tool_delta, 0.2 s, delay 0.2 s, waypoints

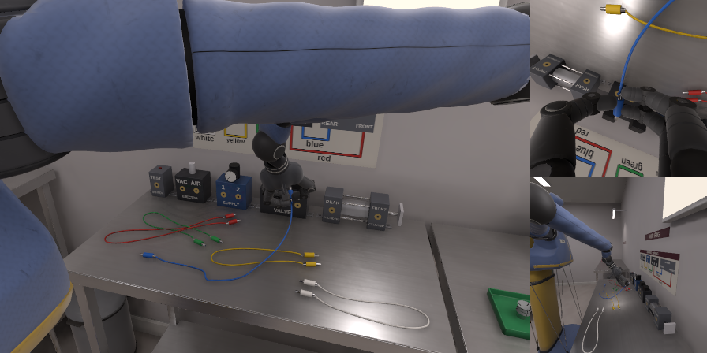R 82 496 898, 27 82 51, -96 27 7, 5, tips 0 -14 157, 15 13 160, -15 15 160. Base. Camera 636, 1 43 90, 100 -1 0

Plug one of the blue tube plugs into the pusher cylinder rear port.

R529448556485539512495t500507497i500494497m500492496 B500500500
